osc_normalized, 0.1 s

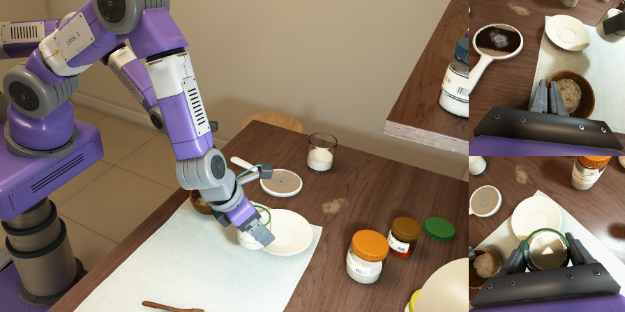R 107 -656 93, 45 -31 -84, -56 -83 1, 72. L 240 -482 41, -5 -72 -69, -100 2 4, 8. Camera -473 -918 717, 72 40 -57, 49 -87 2

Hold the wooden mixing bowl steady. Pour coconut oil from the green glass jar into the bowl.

[0.012, 0.099, 0.007, 0.004, -0.007, 0.111, -0.31, 0.000, 0.000, 0.000, 0.000, 0.000, 0.000, 0.99]
